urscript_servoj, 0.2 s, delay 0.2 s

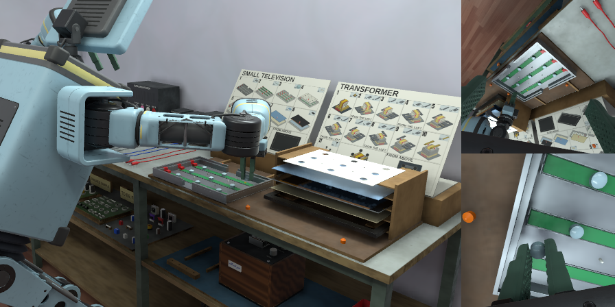R joints 115 50 -86 93 87 -91 13, 554 -298 860, -1 0 -100, -49 87 1, 16. L joints 145 59 -64 120 126 -93 16, 368 191 1173, 17 -45 -88, 86 50 -9, 110. Torso joints 357. Base. Camera -547 -1266 1353, 70 66 -28, 69 -72 3
servoj([2.0138, 0.8663, -1.5010, 1.6181, 1.5186, -1.5796, 0.2329]) # right
rq_move(218) # right
servoj([2.5299, 1.0250, -1.1171, 2.0869, 2.2046, -1.6181, 0.2711]) # left
rq_move(0) # left
set_torso([0.357])
set_base([0.000, 0.000, 0.0000])

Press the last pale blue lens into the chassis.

servoj([2.0008, 0.6976, -1.5015, 1.4404, 1.4935, -1.5608, 0.2226]) # right
rq_move(235) # right
servoj([2.5311, 1.0244, -1.1161, 2.0862, 2.2057, -1.6182, 0.2719]) # left
